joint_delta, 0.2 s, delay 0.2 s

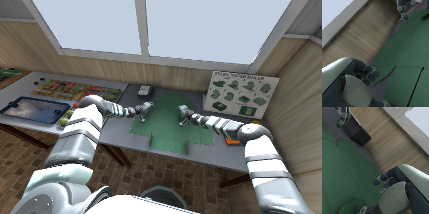R joints 83 12 45 63 -10 16 -65, 666 -14 35, 35 22 -91, 77 49 41, 31, tips 12 9 104, 12 70 105, 5 37 62, -8 34 56. L joints 92 23 11 68 -37 16 -51, 650 207 28, 38 -20 -91, -81 41 -42, 50, tips 10 -7 104, 18 -70 106, 4 -70 105, -10 -70 102. Torso joints 767. Base. Camera 131 17 697, 64 13 -76, 21 -98 0

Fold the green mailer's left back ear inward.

R496500499497496500499504t502496500m500500500r500500500 L535501495536509505500498t506498501i500500500m500500500r500500500 B500500500
